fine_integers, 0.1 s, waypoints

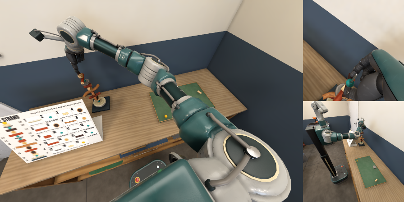R 701 114 352, -8 31 -95, 99 17 -3, 12, tips 15 27 125, 16 66 126, 7 43 71, -10 41 63, -21 40 57. Base. Head -28 55. Camera 119 -35 689, 51 -27 -82, -46 -89 0
70113,11384,35245,-18489,-21866,-2746,1238,1496,2717,12509,1567,6564,12558,667,4345,7071,-976,4086,6280,-2138,3999,5681,0,0,0,-4814,9553

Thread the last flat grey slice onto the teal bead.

70462,8400,36421,-18474,-21845,-2793,1352,1505,2573,12507,1559,6614,12561,669,4339,7382,-980,4094,6382,-2137,3998,5827,19,54,-2,-4804,9551
